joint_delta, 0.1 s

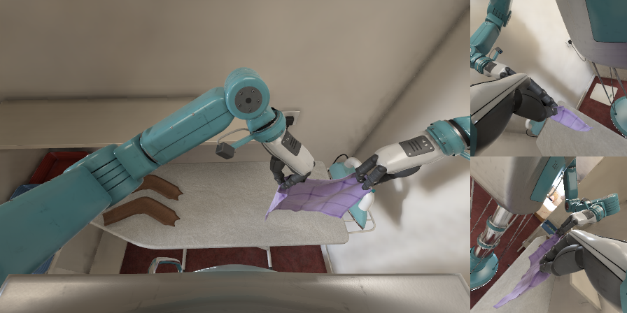R joints 37 82 -49 114 124 -66 -77, 302 -288 1293, -1 15 -99, -7 99 15, 0, tips 15 41 125, 22 49 125, 4 48 126. L joints 52 2 -60 96 73 -86 -34, 304 -109 1293, 0 -1 -100, 39 92 -1, 0, tips 15 -41 124, 21 -49 125, 6 -48 126. Torso joints 651. Base. Head 0 54. Camera 84 0 1698, 58 0 -81, 0 -100 0

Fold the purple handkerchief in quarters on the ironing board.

Rt505534483i496479488m501488493 L500500500500500500499500t504470485i496522488m500512493
